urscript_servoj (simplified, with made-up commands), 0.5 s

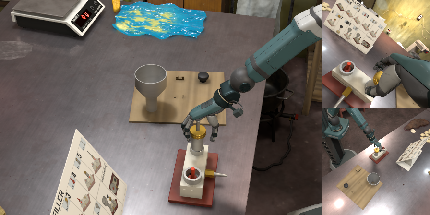R joints 16 20 116 6 13, 587 -129 162, 6 12 -99, 90 -44 0, 56, tips 15 11 124, 24 82 125, 7 83 126. Torso joints 604. Base. Camera 1096 990 1334, -24 -72 -65, -94 33 -1
servoj([0.2807, 0.3439, 2.0274, 0.1128, 0.2231])
rq_move(106)
set_thumb([0.015, 0.011, 0.124])
set_index([0.024, 0.082, 0.125])
set_middle([0.007, 0.083, 0.126])
set_torso([0.604])
set_base([0.000, 0.000, 0.0000])

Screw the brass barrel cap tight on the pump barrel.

servoj([0.3761, 0.3277, 2.0485, 0.1155, 0.1561])
rq_move(112)
set_thumb([0.014, 0.011, 0.124])
set_index([0.024, 0.081, 0.125])
set_middle([0.006, 0.080, 0.124])
set_base([0.000, 0.000, 0.0003])
